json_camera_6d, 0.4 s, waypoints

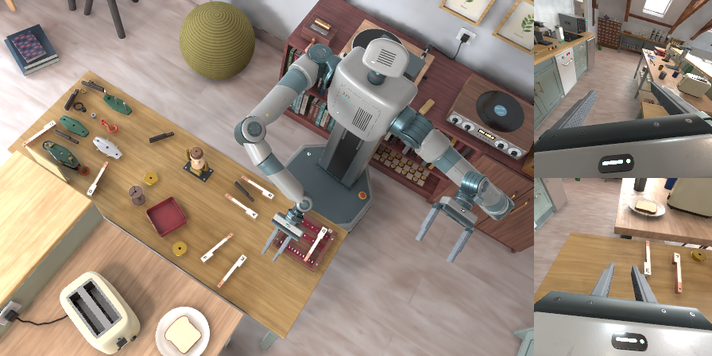R 10 305 1904, -51 83 23, -82 -55 17, 39. L 560 233 1594, -54 84 -8, -81 -54 -21, 128. Base. Camera 1945, 8 -41 -91
{"right": {"position": [0.010, 0.305, 1.904], "rotation": [-0.272, 0.101, -0.957, -0.816, -0.552, 0.173], "gripper": 0.039}, "left": {"position": [0.560, 0.233, 1.594], "rotation": [0.223, 0.050, -0.973, -0.813, -0.542, -0.214], "gripper": 0.128}, "base": [0.000, 0.000, 0.000]}

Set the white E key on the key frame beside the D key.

{"right": {"position": [-0.135, 0.349, 1.886], "rotation": [-0.280, 0.086, -0.956, -0.800, -0.571, 0.183], "gripper": 0.039}, "left": {"position": [0.559, 0.233, 1.594], "rotation": [0.223, 0.049, -0.974, -0.813, -0.541, -0.213], "gripper": 0.128}, "base": [0.000, 0.000, 0.000]}
